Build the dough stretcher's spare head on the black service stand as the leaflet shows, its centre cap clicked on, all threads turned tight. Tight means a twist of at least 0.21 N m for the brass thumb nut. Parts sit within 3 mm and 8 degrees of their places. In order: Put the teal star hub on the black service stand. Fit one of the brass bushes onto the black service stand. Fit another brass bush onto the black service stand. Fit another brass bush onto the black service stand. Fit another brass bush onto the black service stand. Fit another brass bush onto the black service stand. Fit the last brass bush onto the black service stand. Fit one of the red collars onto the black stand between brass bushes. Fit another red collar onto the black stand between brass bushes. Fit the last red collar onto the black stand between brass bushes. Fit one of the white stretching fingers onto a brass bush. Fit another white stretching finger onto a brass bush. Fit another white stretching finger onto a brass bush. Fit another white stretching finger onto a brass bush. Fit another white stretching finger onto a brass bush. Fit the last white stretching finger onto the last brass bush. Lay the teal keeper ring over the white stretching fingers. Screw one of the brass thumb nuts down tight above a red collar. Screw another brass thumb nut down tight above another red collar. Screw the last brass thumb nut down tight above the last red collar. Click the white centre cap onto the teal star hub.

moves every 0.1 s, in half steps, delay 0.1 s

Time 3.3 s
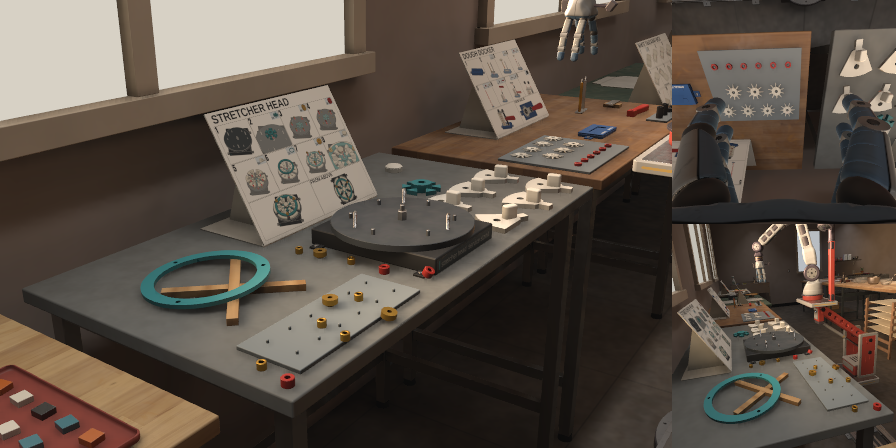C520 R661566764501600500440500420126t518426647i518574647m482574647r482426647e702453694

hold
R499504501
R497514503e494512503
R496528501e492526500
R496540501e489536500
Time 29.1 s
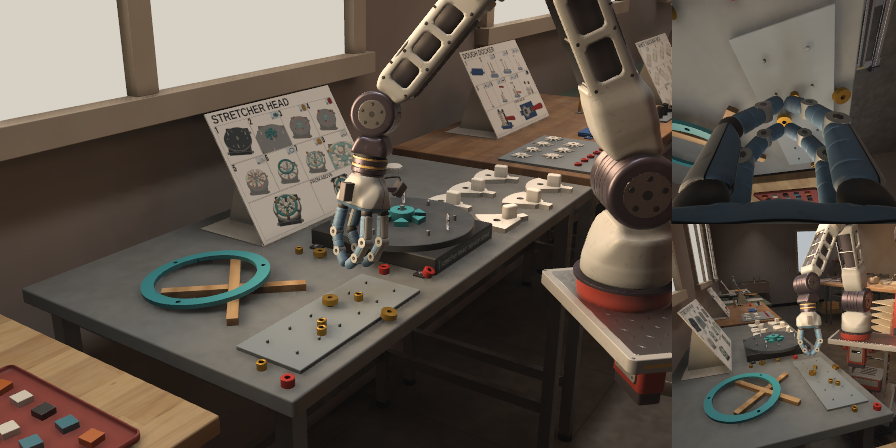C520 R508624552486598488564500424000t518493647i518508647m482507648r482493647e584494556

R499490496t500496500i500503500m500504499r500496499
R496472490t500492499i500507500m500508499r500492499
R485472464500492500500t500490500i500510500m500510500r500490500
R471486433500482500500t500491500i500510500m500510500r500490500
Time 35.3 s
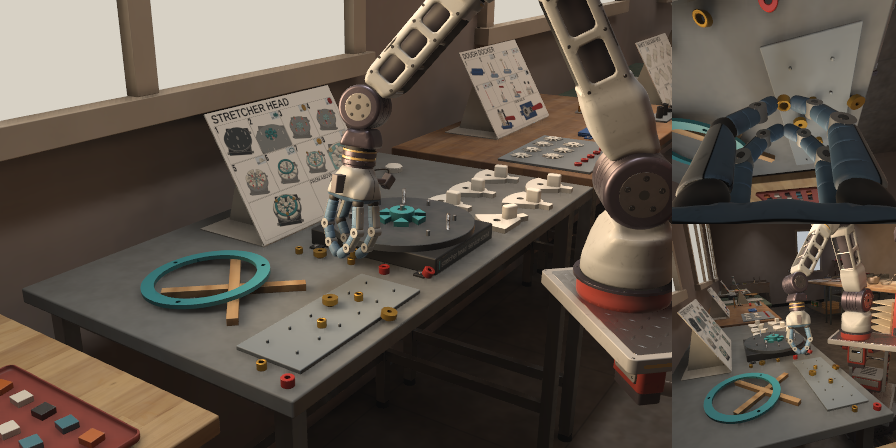C520 R506622567486598486563498422011t518487646i518514647m482505646r482493646e584495563

R532490606500526500500t500511496i500485494
R527492599501524499500
R523494584501518499500
R519500565501512501500
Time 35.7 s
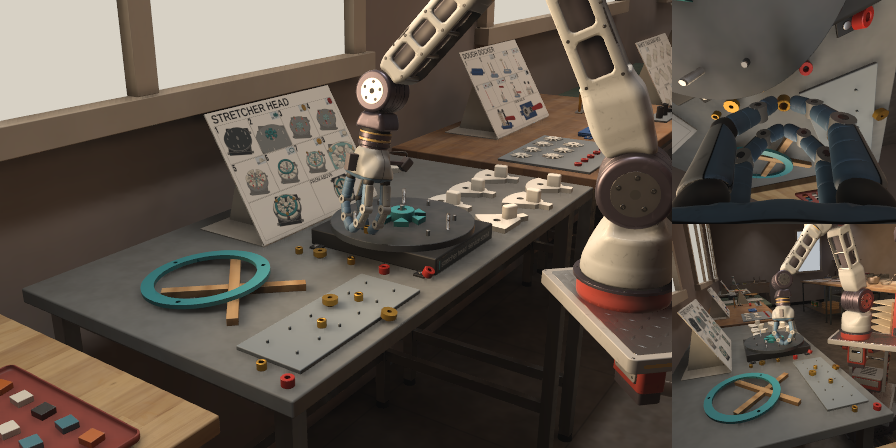C520 R512620590484598489547498412011t518487646i518514647m482505646r482494646e588494571

R512508544501508501500t500509496i500487495m500489495r500511495
R508512526t500505497i500492497m500493497r500507497
R503508511t500504498i500493498m500495498r500505498
R500504503501500499500t500505498
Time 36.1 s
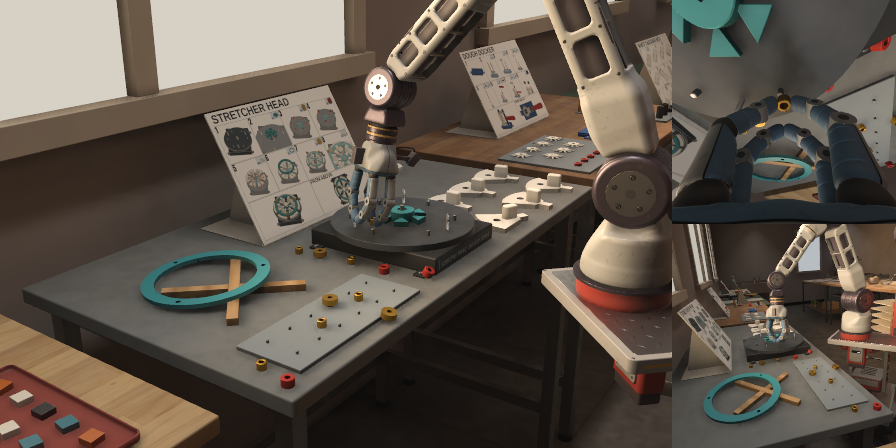C520 R515622598482598490543498410011t518487646i518514647m482505646r482494646e588495573

hold
hold
hold
R497502500497500500500
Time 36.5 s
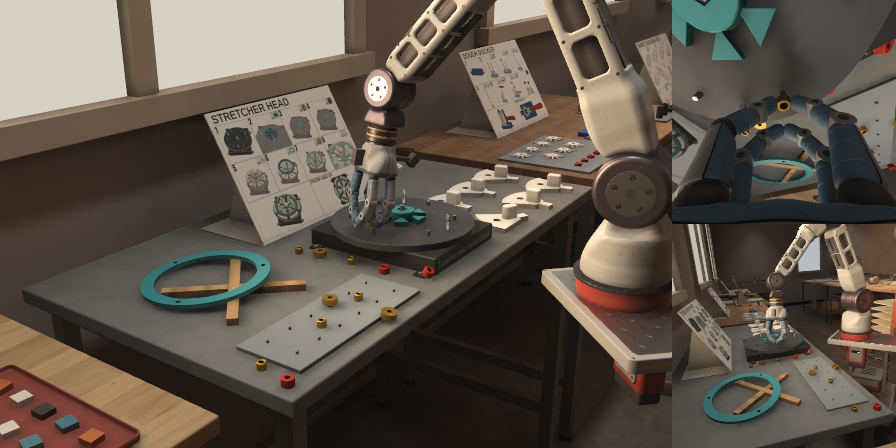C520 R514622598483598490543498410012t518487646i518514647m482505646r482493646e587495573

R496506501
R496508501497500500500
R497508500
R500510500
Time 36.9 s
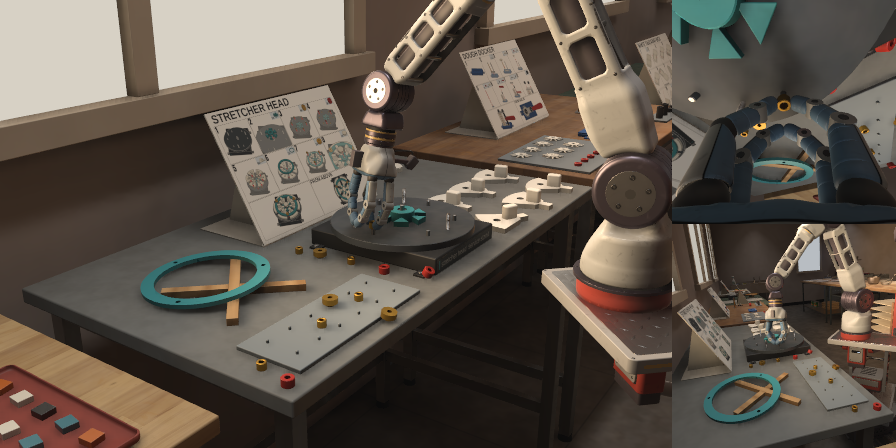C520 R514623599483598488543497410012t518487646i518514647m482505646r482493646e586496575

R500510500
R500510500
R500510500
R500510500
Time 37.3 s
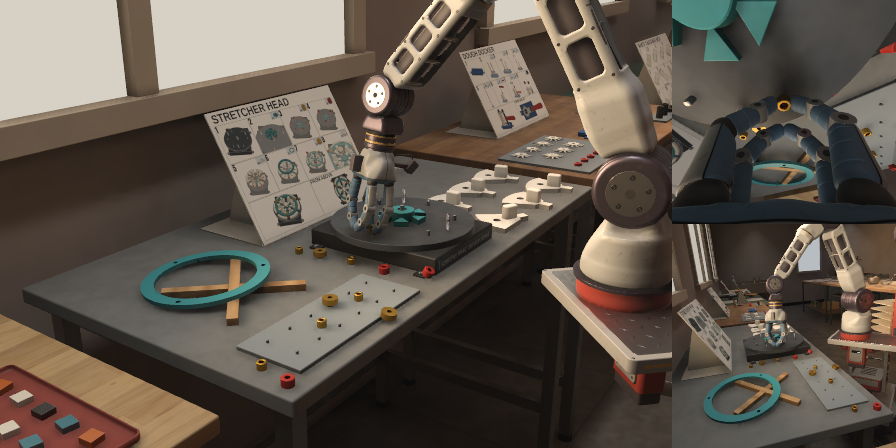C520 R514626599483598488543497410012t518487646i518514647m482505646r482493646e584496575

R500508500
R500506500
R500500500i500492497m500493497r500507497
Rt500506498i500491497
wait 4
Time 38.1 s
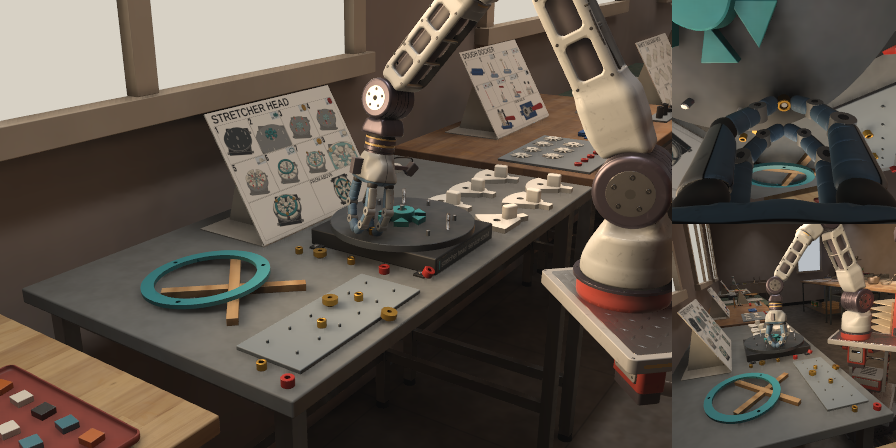C520 R514626599483598488543497410012t518487646i518514647m482505646r482493646e584497576

Rt500504499i500494498m500495498r500505498
Rt500501499i500498499m500498499r500502499
Rt500499500i500501500m500501500r500499500
hold
Rt500499500i500501500m500501500r500499500
Rt500499500i500501500m500501500r500499500
